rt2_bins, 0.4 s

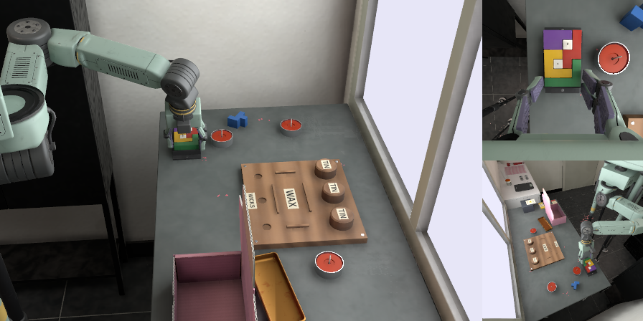R 616 195 803, 12 33 -94, 94 -34 0, 68. Base. Camera 237 -954 1672, 33 72 -61, 91 -42 0

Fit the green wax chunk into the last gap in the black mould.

0 126 132 167 123 123 127 111 128 128 128
